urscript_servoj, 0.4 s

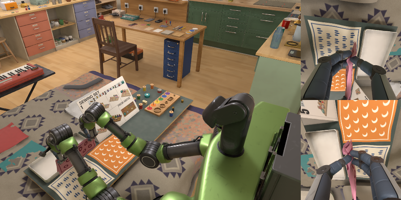R joints -12 52 77 -10 -83 -170, 789 -93 178, 9 -1 -100, -100 2 -9, 0, tips 0 -6 142, 12 7 145, -12 8 145. L joints -11 53 76 -7 -83 -172, 793 100 179, 9 0 -100, 100 -2 9, 0, tips 0 6 141, 12 -6 144, -12 -6 144. Torso joints 361. Base. Camera -5 462 1042, 47 -68 -56, -83 -56 -1
servoj([-0.2157, 0.9098, 1.3368, -0.1739, -1.4534, -2.9592]) # right
rq_move(255) # right
set_thumb([0.000, -0.006, 0.142]) # right
set_index([0.012, 0.007, 0.145]) # right
set_middle([-0.012, 0.008, 0.145]) # right
servoj([-0.1966, 0.9201, 1.3201, -0.1292, -1.4447, -3.0092]) # left
rq_move(255) # left
set_thumb([0.000, 0.006, 0.141]) # left
set_index([0.012, -0.006, 0.144]) # left
set_middle([-0.012, -0.006, 0.144]) # left
set_torso([0.361])
set_base([0.000, 0.000, 0.0000])

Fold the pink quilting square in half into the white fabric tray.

servoj([-0.2074, 0.9811, 1.2241, -0.1897, -1.2894, -2.9509]) # right
set_thumb([0.000, 0.010, 0.133]) # right
set_index([0.012, -0.006, 0.138]) # right
set_middle([-0.012, -0.006, 0.138]) # right
servoj([-0.1896, 0.9788, 1.2271, -0.1430, -1.2745, -3.0049]) # left
set_thumb([0.000, -0.008, 0.134]) # left
set_index([0.012, 0.006, 0.138]) # left
set_middle([-0.012, 0.006, 0.138]) # left
